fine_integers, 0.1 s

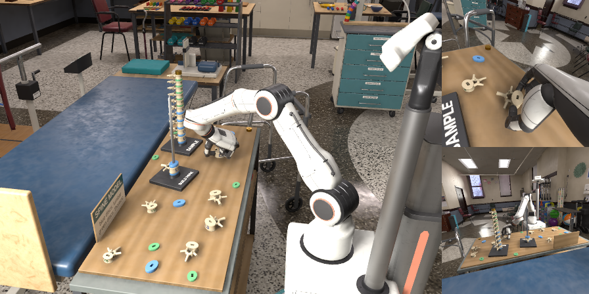R 501 -504 20, 16 -30 -94, -90 -43 -1, 26, tips 23 33 154, 24 99 156, 9 62 92, -14 58 82, -30 58 74. Base. Camera 229 1028 903, 15 -87 -48, -98 -17 0
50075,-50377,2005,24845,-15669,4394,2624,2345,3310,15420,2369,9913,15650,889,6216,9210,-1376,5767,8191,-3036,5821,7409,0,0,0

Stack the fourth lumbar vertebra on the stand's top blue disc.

50093,-50376,2533,24845,-15666,4394,1135,2398,3835,15268,2371,9344,15483,889,6375,8971,-1437,5911,8010,-3000,5853,7310,-2,-11,0
